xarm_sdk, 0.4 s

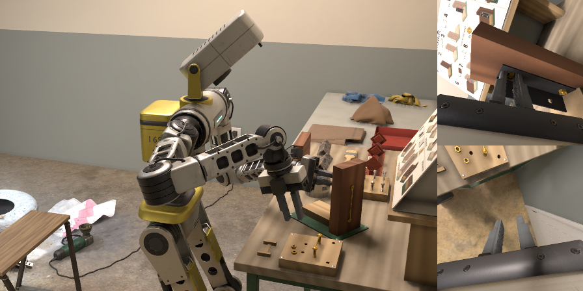R 385 -360 1053, 30 -1 -95, 93 -23 30, 24. L 486 43 985, 96 -28 -7, -11 -12 -99, 13. Base. Camera 477 -1584 1667, -21 92 -33, 97 22 0
right.set_servo_cartesian([385.1, -360.3, 1053.2, 162.7, -3.8, 77.0])
right.set_gripper_position(185)
left.set_servo_cartesian([486.5, 43.0, 985.4, -94.1, -8.4, -105.9])
left.set_gripper_position(104)
base.move(0.0, 0.0, 0.0)

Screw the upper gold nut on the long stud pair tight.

right.set_servo_cartesian([385.1, -360.4, 1053.1, 162.7, -3.8, 77.0])
left.set_servo_cartesian([486.1, 42.4, 985.3, -94.8, -9.9, -105.9])
left.set_gripper_position(58)
